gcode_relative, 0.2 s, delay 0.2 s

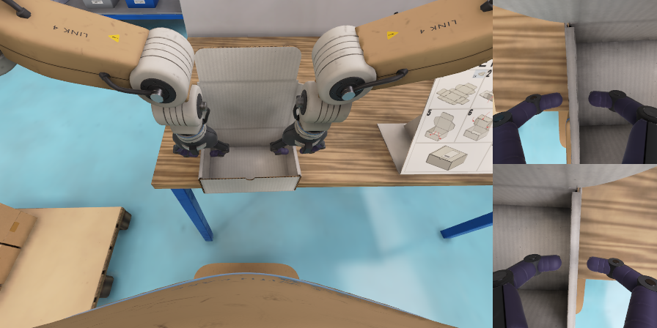R 429 -125 64, 26 0 -97, 4 -100 1, 28, tips 0 -23 129, 0 21 130. L 419 110 64, 25 1 -97, 3 -100 0, 29, tips 0 23 129, 0 -22 130. Base. Head 0 57. Camera 93 0 536, 54 0 -84, 0 -100 0

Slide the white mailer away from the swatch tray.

T1 G91 G1 X-0.8 Y0.0 Z-0.3 A0.0 B0.0 C0.0 S31.9
T2 G91 G1 X-0.4 Y0.0 Z0.2 A0.0 B0.0 C0.0 S32.1
